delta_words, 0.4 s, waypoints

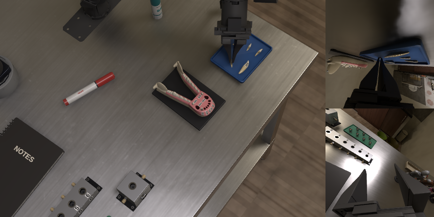R -471 1036 169, 72 51 -47, -12 -58 -81, 75. L 75 1148 615, -5 69 -72, 100 1 -6, 4. Camera 1166, -7 92 39, 100 8 0

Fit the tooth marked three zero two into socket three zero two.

R right 0 L left 8 up 44 near 17 tipaway 1 ccw 7 tipleft 8 close 1
